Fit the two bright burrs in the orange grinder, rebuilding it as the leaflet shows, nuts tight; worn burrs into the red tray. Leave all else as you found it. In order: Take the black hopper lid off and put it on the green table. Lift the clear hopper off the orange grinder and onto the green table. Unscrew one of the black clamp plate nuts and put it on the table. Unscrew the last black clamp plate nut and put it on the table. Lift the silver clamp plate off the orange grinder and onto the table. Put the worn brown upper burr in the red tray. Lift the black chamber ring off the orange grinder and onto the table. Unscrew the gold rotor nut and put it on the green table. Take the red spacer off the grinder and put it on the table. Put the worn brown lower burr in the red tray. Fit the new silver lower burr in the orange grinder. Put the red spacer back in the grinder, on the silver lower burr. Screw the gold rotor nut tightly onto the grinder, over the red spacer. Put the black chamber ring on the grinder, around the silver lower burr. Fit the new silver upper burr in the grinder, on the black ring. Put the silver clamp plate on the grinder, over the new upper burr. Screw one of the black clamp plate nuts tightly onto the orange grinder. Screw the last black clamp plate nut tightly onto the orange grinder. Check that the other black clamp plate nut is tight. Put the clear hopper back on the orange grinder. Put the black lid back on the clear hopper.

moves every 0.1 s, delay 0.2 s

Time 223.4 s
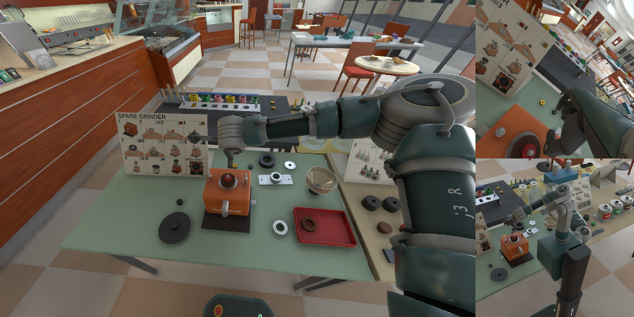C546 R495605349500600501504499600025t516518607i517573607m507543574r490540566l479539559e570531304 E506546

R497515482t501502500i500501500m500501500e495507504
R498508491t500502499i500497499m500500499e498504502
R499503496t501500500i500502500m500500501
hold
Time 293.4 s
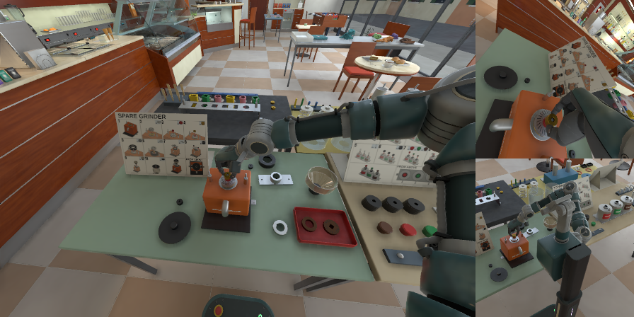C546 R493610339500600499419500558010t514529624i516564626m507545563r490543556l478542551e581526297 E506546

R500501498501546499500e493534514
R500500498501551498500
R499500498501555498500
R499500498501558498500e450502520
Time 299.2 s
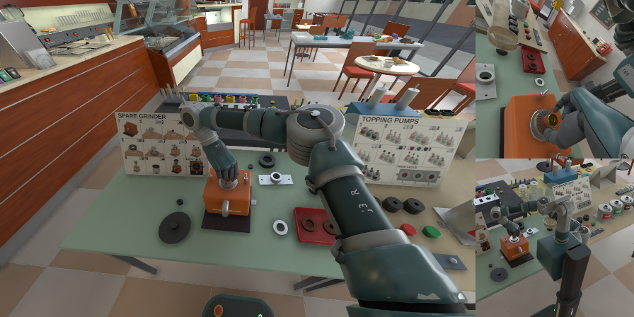C546 R493610339500600500569500428022t515521624i515573625m507543574r490540566l478539559e538548312 E506546

Rt500511500i500490500
R500501498t500511500i500489500
Rt500500499i500499500
Rt501504498i501498499m500500499r500500499l500500499
R500500499500501500500t501512496i502491496m500500497r500500497l501500497
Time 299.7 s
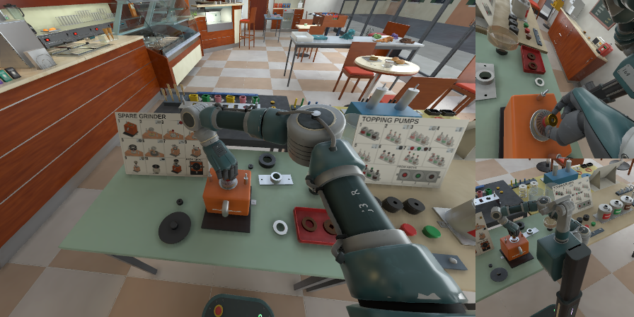C546 R493610338500600500569500428011t515528625i515564625m507543574r490540566l478539559e538548312 E506546

R500499499500510500500t501517495i502486495
R500499499500521500500m500500497r500500497
R500499499500536500500t502517495i502486496m500500497r500500497l501501497
R500499499501549500500m500500497
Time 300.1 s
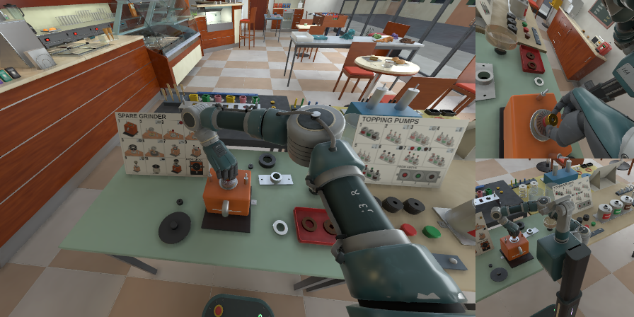C546 R493610338500600500562500422010t514529623i516563624m507544571r490540563l479539557e540549312 E506546

R500499499501556500500m500500497r500500497
R500499499500558500500m500500497r500501497l500500498e542508497
R500499498500558501500
R500499498500559501500t504516495m500500497r500501498l500500498
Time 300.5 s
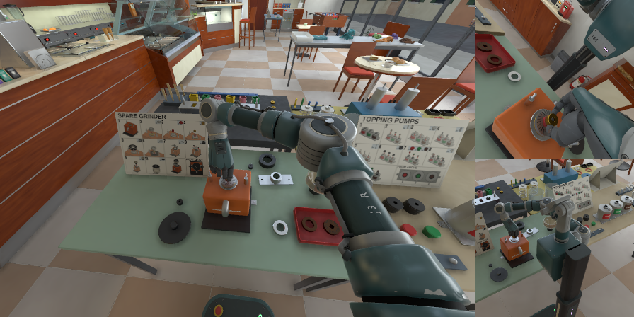C546 R493610339501600501499501400009t514530623i516564625m507544568r490540560l479540554e551554312 E506546

R500499498500559501500
R500499499500558500500m500500497r500501498l500501499e553497483
R500499498501558500500
R500499498501558500500e542480480
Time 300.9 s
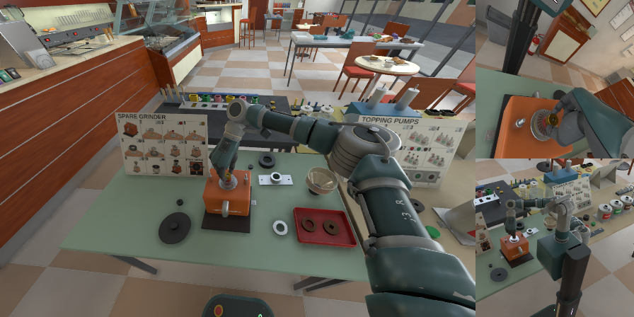C546 R493611338501600500426500433009t514530623i516564625m507544565r490541558l479540552e573555306 E506546

R500499498501552501500t504515496m500501499r499501499l500501499
R500499498501545500500
R500500498501540499500
R499500498501536499500e497459494
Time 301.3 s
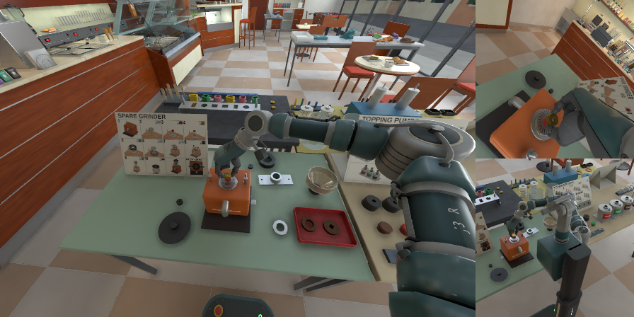C546 R493610339500600500400500503009t514530623i516565625m507544563r490542556l478541551e586545299 E506546

R500500498501532500500
R500500498501530500500e493478498
R500500497500531499500e500503501
R500501497500537499500e499522506
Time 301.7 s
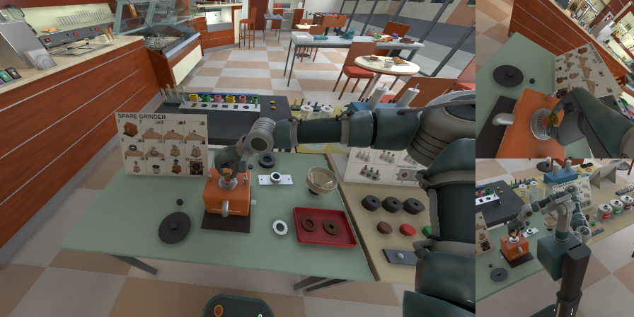C546 R493610339500600500414500550009t515531624i516565625m507545562r490542556l478541551e584532298 E506546

R500500498501543499500
R499500499501548499500
R499500499501553498500
R499500499501557498500t502513496i502483495r500501500e456501520
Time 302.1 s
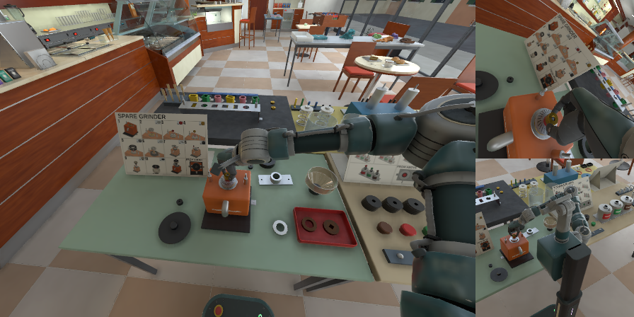C546 R493610339499600499452500588009t516531624i516566625m507545562r490542556l478541551e581538301 E506546

R499500499501558498500
R499499499501558498500
R499499499500558498500e450510514
R499500499500558498500t500516495i501485495e451506510
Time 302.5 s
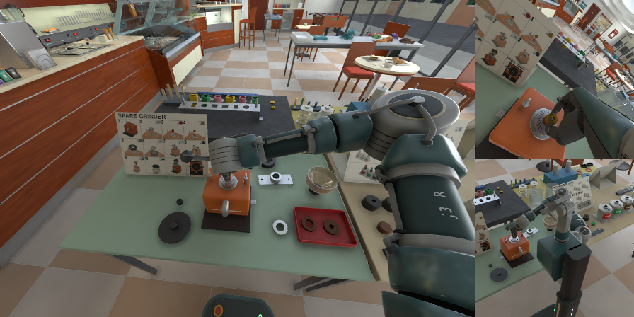C546 R493610339499600500529500596009t517530624i516564625m507545562r490543556l478541551e563540308 E506546

R499500499500558499500e454496505
R499499499501552499500
R499498499501542499500e477513503
R500499499500529500500e490520503
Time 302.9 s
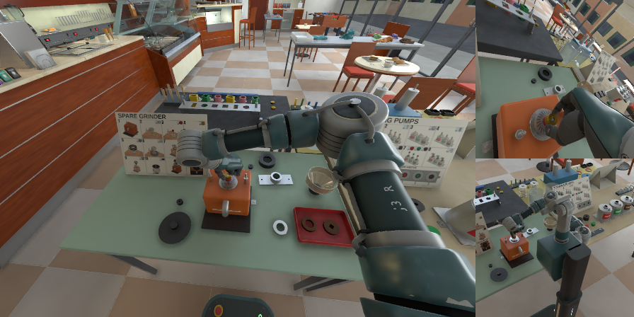C546 R493610339500600500590500544010t516529624i515563625m507545562r490543556l478541551e546541311 E506546

R500499499500518500500
R500499499500509500500
R500499499500504500500
hold
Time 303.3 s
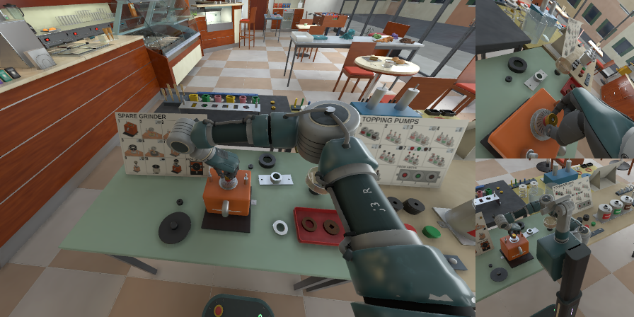C546 R493610338500600500600500508010t515530624i515564625m507545562r490543556l478541551e543546312 E506546

hold
R500499499500499500500t502512497i502489497
R500499499500496500500t501504499i501496499
R500499499500488500500t500499500i500501500
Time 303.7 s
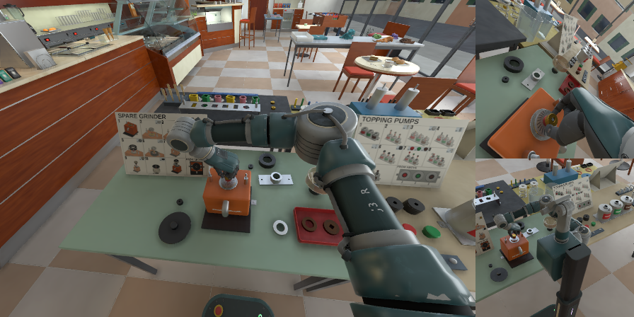C546 R493610338500600500600500506010t516529624i515564625m507545562r490543556l478541551e543547312 E506546

R500499499500477500500t500499500i500501500e509486498
R500500499500462500500t499498500i500502500
R500500499500450500500t499498500i500502500
R501500498500443500500t499494500i500506500m500500502r500499501l500499501e535484494
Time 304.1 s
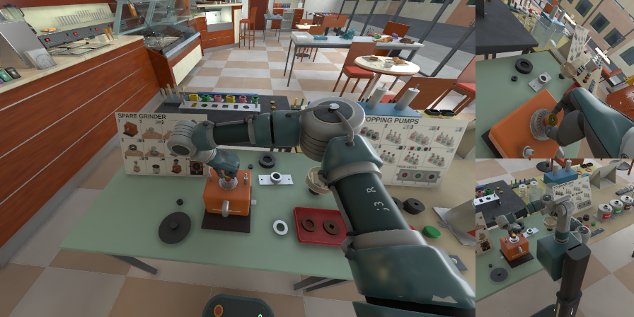C546 R493610339500600500593500537013t516527624i515566625m507545562r490543556l478541551e546542311 E506546

R501500499500442500500i500506500m500499506r500500503
R500500499500442501500i500504500m500498507r500498506l500499504e546487488
R499500499500442501500m500499507r500499504
R499499498500442501500m499500506r500498506l501499506e551495482
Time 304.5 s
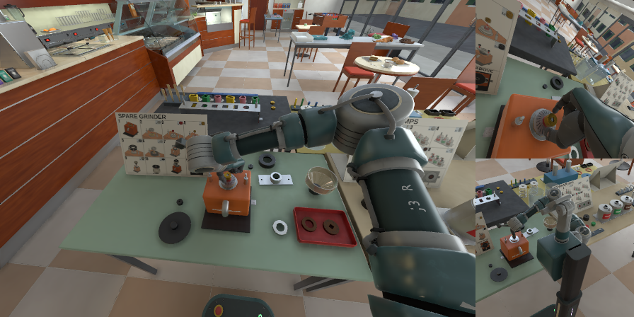C546 R493611339501600500537500593021t515522624i515572625m507543567r490542559l478540552e562536308 E506546

R499499498500443501500r500499505
R499500499500447501500r500499503l501499504
R499500500499451501500m500500502r500500502e529499485
R499500500499456501500
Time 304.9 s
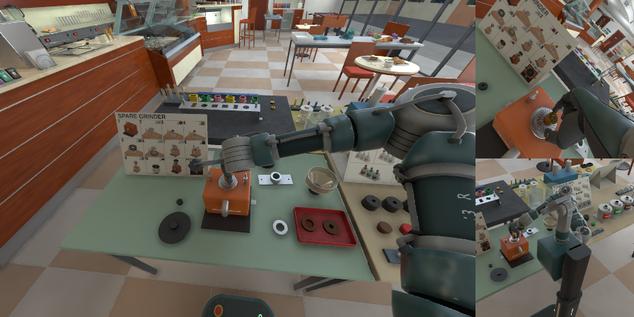C546 R493610339501600500460500591021t515521624i515572625m506543573r490540565l479539558e580535301 E506546

R498499501500462501500l500500501
R499500500500467501500
R498499501500468501500e507517500
R498499500500466501500e510539502
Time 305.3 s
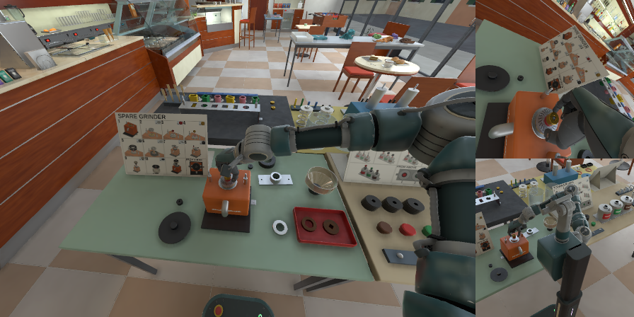C546 R493611339501600500417501556021t515521624i515572625m506543574r490540566l479539560e585534298 E506546

R498499500500464501500e506557505
R499500499499462501500e498554507
R500500499500456500500
R498500499500449500500
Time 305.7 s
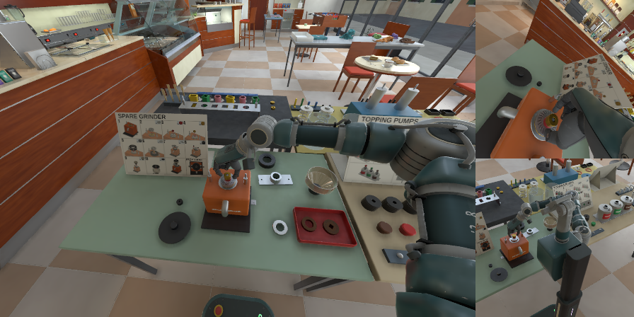C546 R493611339500600500401500510021t515521624i515572625m506543574r490540566l479539560e587553299 E506546

R498499499500445500500
R498500499500443500500e453508520
R499500499501442500500
R499499499501441500500
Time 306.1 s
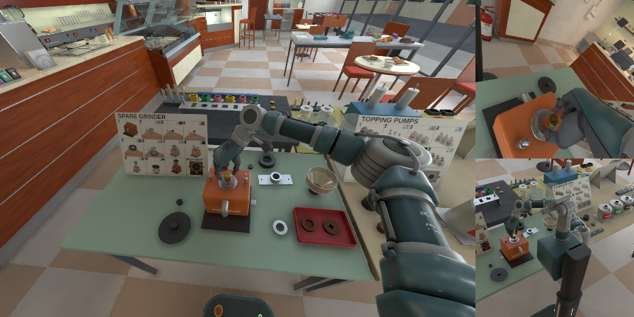C546 R493611338500600500420500440021t515521624i515572625m506543574r490540566l479539560e573560306 E506546

R499500499500441499500e443494513
R499500499501441498500e445484510
R499500500501441498500e450476506
R500500500501442498500e458477502
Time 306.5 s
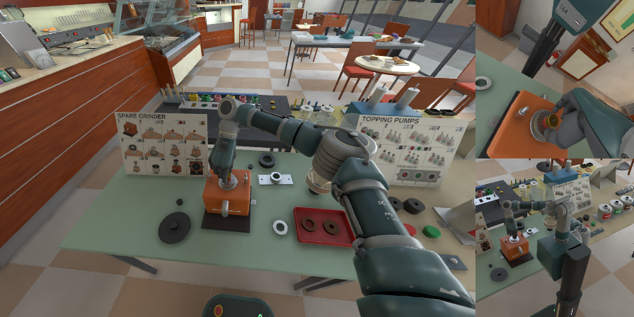C546 R493611338499600500490499401021t515521624i515572625m506543574r490540566l479539560e552558311 E506546

R500499500501450498500
R500499500501461499500e479487500
R501500500501473499500
R501500500501483499500
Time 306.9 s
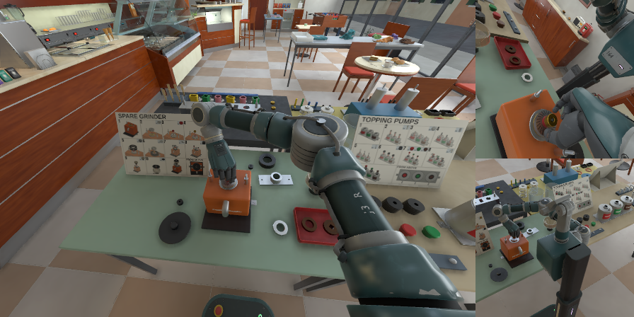C546 R493611338499600499556500417021t515521624i515572625m506543574r490540566l479539560e540551312 E506546

R500500499501491499500
hold
hold
Rt500501500
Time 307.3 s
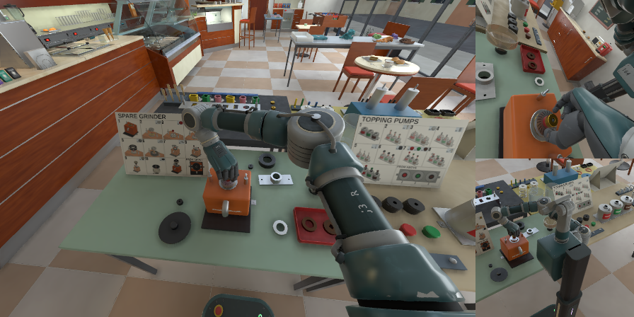C546 R493611338500600500569500428021t515521624i515572625m506543574r490540566l479539560e539550312 E506546

Rt500507500i500495500
Rt500512500i500489500
Rt500511500
Rt500501500i500500499
Rt501510496i501492497m500500498r500500498l500500499
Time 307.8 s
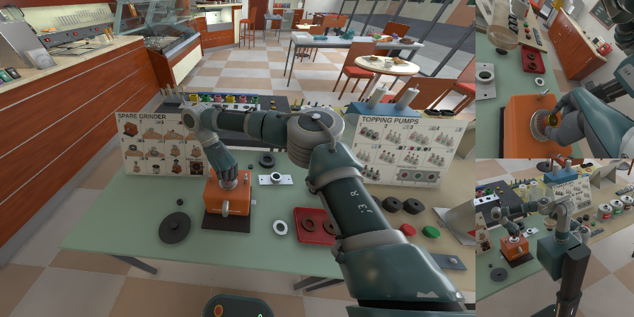C546 R493611338500600500569500428011t515528625i515565626m506543574r490540566l479539560e539549312 E506546

Rt502523491i503480492m500500497r500500497l501500497
Rt504531487i505472488
R500499499t503530488m500500497r500500497l501501497
R500499499500508500500t503532487i505472488m500500497r500500497l501501497e499499500
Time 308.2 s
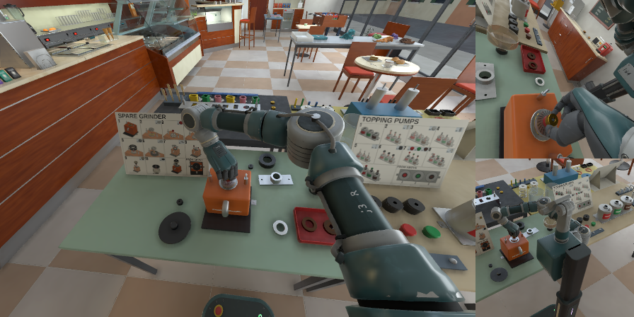C546 R493611338500600500569500428009t515529624i515564624m506543572r490540563l479539557e539549312 E506546

R500499499500520500500t503531488m500500497
R500499499501535500500t502523492i504480493m500500497r500500497l500500498
R500499499501548500500t502514496i501488497m500500497l500500498
R500499499500556500500t504514496m500500497r500501497l500500498
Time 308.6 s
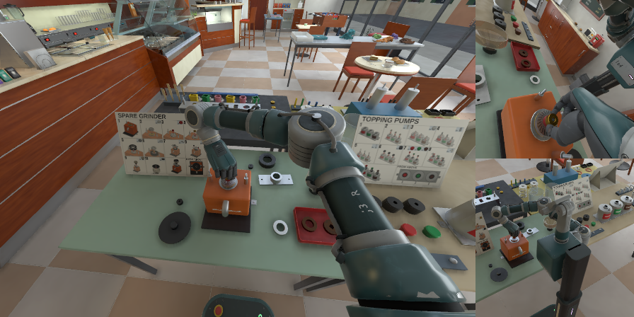C546 R493611339501600500548500412008t513530624i518563624m506543569r490540560l479540554e541550312 E506546

R500499499500558501500t506516495i500486495m500500497r500501497l500501498
R500499499500558501500t506520494i501482494m500500497
R500499499500558500500t506523492i502478492r500501498l500501499
R499499499500558500500t506526490i504476490m500501498l500501499e554502486
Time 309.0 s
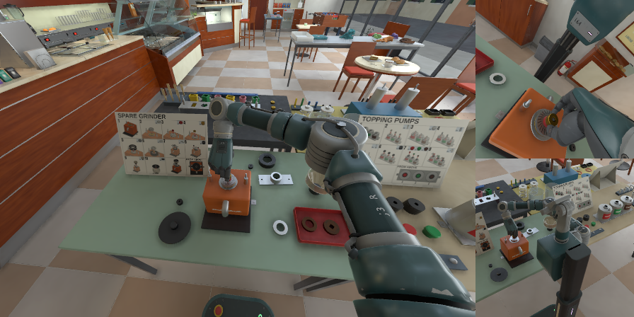C546 R493611339501600500471500404009t514530624i516564625m506543565r490541557l479541552e556555311 E506546

R499499499501559500500t506529488i505473488r499501499
R500499499501559500500t506531487i505471487r499502499e552490481
R500499499501558500500m500501500
R500499499501548501500r500501500e532479483
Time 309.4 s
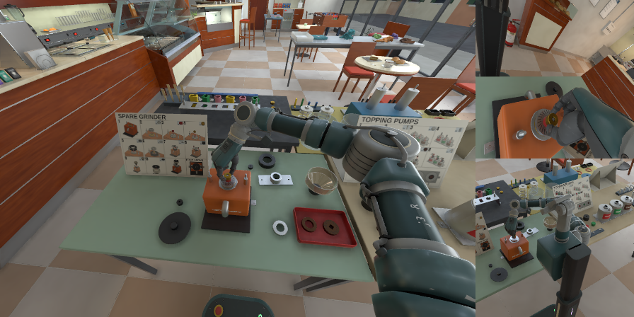C546 R493611339501600499410501457008t513531623i518564625m506544563r490542556l478542551e577555305 E506546

R500499499501536501500t508530487
R500499500501528500500
R500499500501525500500
R500499499501524499500e501472495
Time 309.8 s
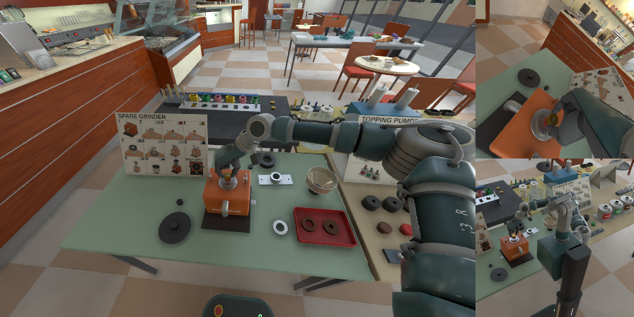C546 R493611339500600499401500512009t514531624i517564625m506545563r490543556l478542551e586547300 E506546

R500500499501524499500
R500500499501524499500
R500500499501525499500
R500500498501525499500
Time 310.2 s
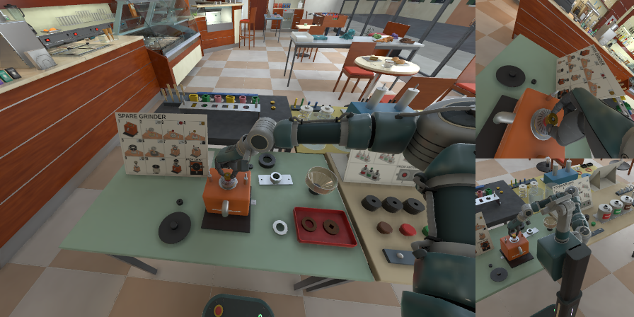C546 R493611339500600500411500545009t515531624i517564625m506545563r490543556l478542551e585535298 E506546

R500500498500525499500
R500500499500525499500
R500500499500525499500
R500500499501525499500
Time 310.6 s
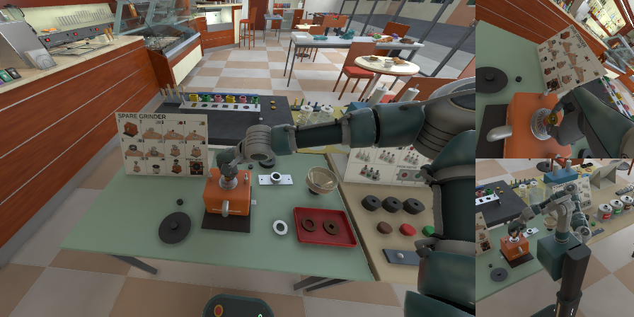C546 R493611339500600500431500573008t515531624i517564625m506545563r490543556l478542551e583531298 E506546

R500500499501525499500
R500500499500525499500
R500500499500525500500e483500508
R499500499500524500500
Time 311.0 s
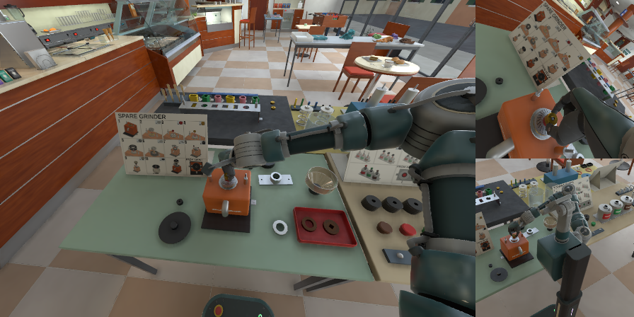C546 R493611339500600500461500592008t516531624i517564625m506545563r490543556l478542551e579533301 E506546

R499500499500524499500
R499500499500525499500
R500500499500525499500e478499508
R500500499500525499500
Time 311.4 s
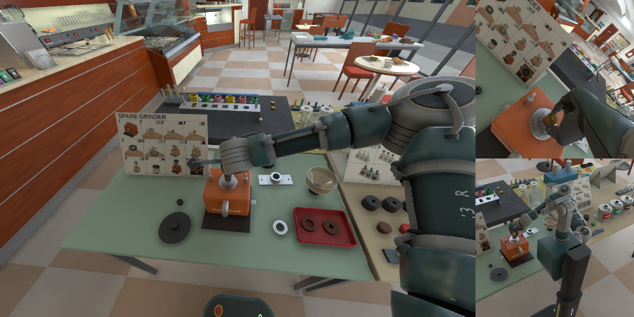C546 R493611339500600500494500600008t516531624i517564625m506545563r490543556l478542551e572533304 E506546

R500500499500524499500t507530488
R500500499500520500500
R500499499500514500500
R500499499500510499500t509530487
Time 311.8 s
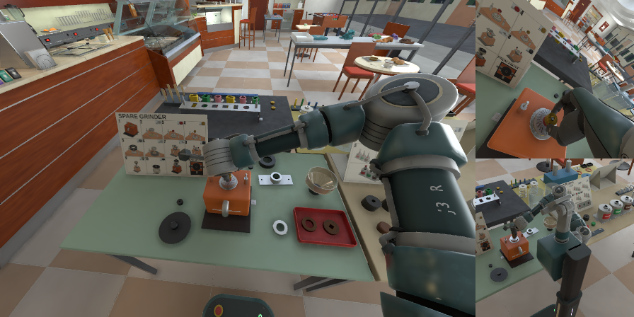C546 R493611339500600500526500596009t514531624i517563625m506545563r490543556l478542551e564533307 E506546

R500500499500497500500
hold
hold
hold
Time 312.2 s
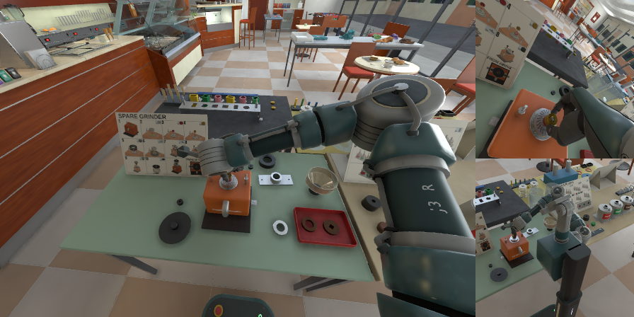C546 R493611339500600500528500596009t515530624i517563625m506545563r490543556l478542551e564534307 E506546

hold
R499500499500511500500
R499500499500522500500
R499500499500520499500e482500504
R499500499500511499500t510531486
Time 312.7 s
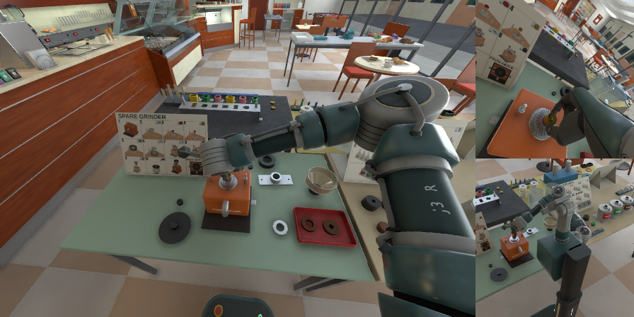C546 R493611339499600500536500593009t515530624i517563625m506545563r490543556l478542551e560535308 E506546

hold
R500499499500502500500
hold
hold
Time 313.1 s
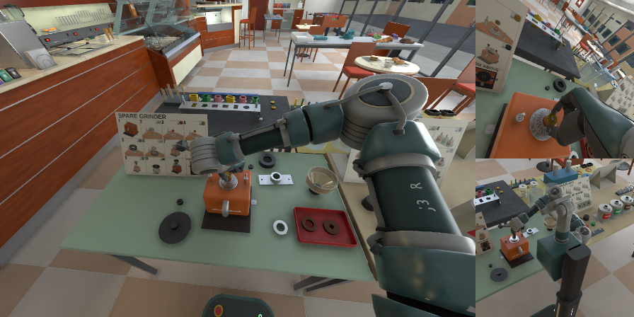C546 R493611339500600500549500587009t513531624i517563625m506545563r490543556l478542551e558534308 E506546

R500500499500501500500t507516495i501485495
R500500499500502500500t499500500i500499500
R500500499500501500500t500499500i500501500
R499499499t500499500i500502500
R499496499500499500500t500499500i500502500
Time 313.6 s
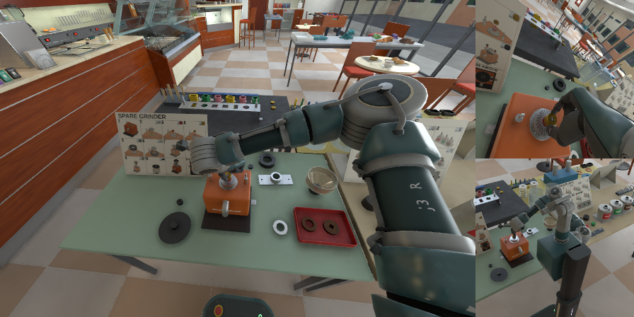C546 R494611339500600500551500586011t513529624i517564625m506545563r490543556l478542551e558534308 E506546

R499491499t500498500i500502500
R499489499t501492500i499507500m500499504r500498503l501498502
R498489499t502493500i499506500m500500506r500497504l501497503
R498493499t502495500i498504500m500500506r500498507l500498505
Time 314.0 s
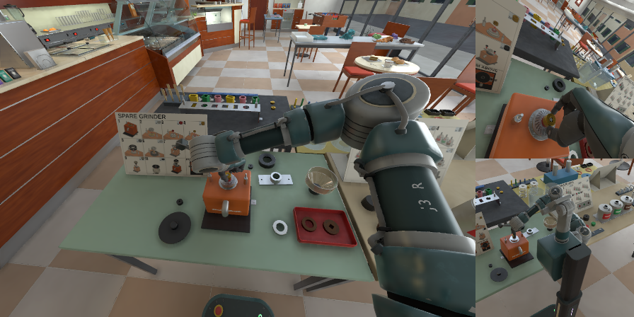C546 R494609339500600500550500587014t513527624i517567625m506545563r490543556l478542551e558532308 E506546

Rm500500506l500499504
Rt501500500m500499505r500499503
Rm500499504r500500502l501500502
Ri500501500r500500502
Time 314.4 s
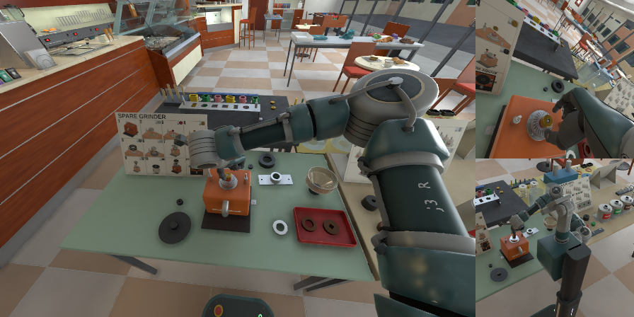C546 R493606339500600500550500587022t515521624i515572625m506544571r490541563l478539556e559532308 E506546

Rt500497501i500505501m500500505
Rt500487502i502516502m499503521l500500501
Rt500476501i505526501m498523543r500500501l500500501
Rt500472498i507527498m500555545l500500501
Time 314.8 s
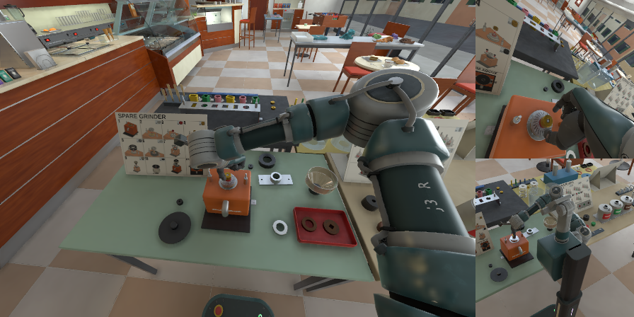C546 R493606339500600500550500587025t515519624i515575626m506543576r490540565l479539558e559532308 E506546

Rt500479497i507518497m501554530r500500501l500500501
Rm502542510
Rm501518501
Rm500508499
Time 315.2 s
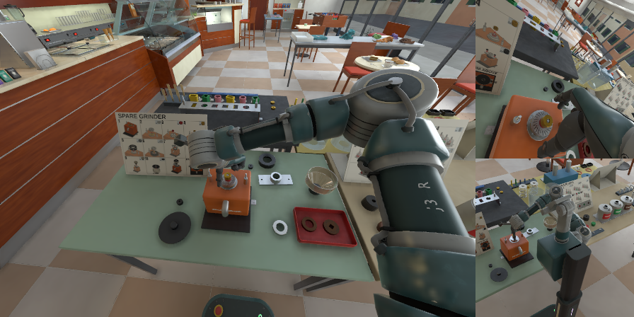C546 R493606339500600500550500587096t515489623i523603625m506599626r490540566l478539559e559532308 E506546

hold
hold
hold
R506497507500499500500
R514495517500498500500
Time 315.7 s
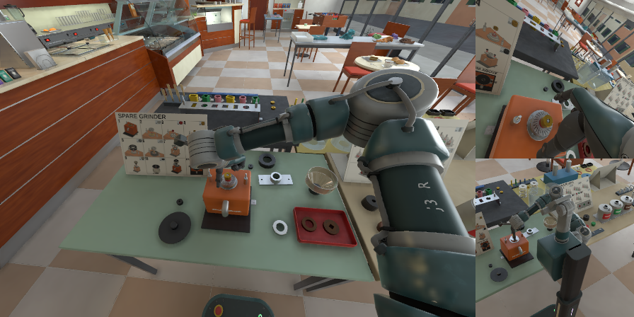C546 R493606339500600500550500587096t515488623i524605625m506607625r490540566l478539559e559532308 E506546

R524494528500495500500
R529497535500493500500e528500492
R533505539501492500500e529504492
R532513539501491500500
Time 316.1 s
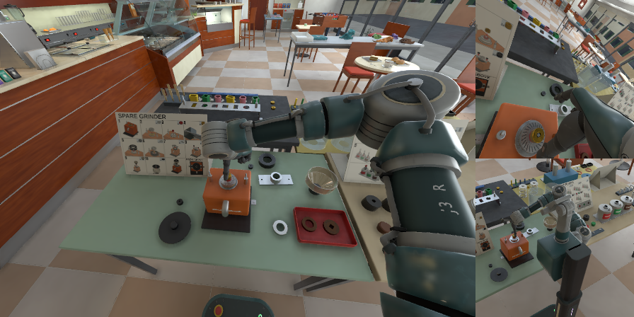C546 R502605349500600500544500590096t515488623i524605625m506607625r490540566l478539559e567532305 E506546

R532520538500491500500
R532522538500490500500
R532522538501490500500e517517496
R531522538501490500500e514516496
